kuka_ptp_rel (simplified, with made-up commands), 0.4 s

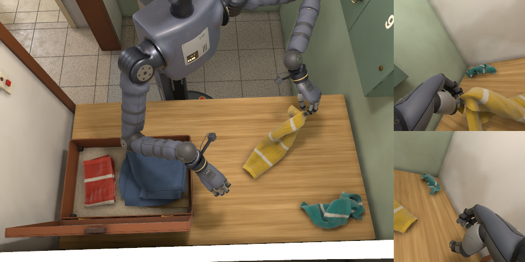R joints 16 30 -8 122 30 -83 24, 524 -228 232, 12 15 -98, 99 6 14, 43, tips 15 18 124, 21 76 125, 4 76 125, -12 77 122, -28 79 109. L joints 74 66 -92 126 22 -57 86, 535 226 248, 29 -13 -95, -96 -4 -28, 0, tips 14 -43 124, 23 -58 126, 4 -59 128, -12 -49 122, -27 -51 110. Torso joints 799. Base. Camera 661 -430 1402, -28 21 -94, 65 76 -2

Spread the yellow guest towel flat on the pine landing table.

R: PTP_REL {A1 -1.15, A2 0.49, A3 2.44, A4 -1.18, A5 4.08, A6 2.00, A7 -1.47}
R: GRIP(43.5)
L: PTP_REL {A1 4.14, A2 -1.65, A3 3.26, A4 2.85, A5 3.33, A6 -0.93, A7 1.10}
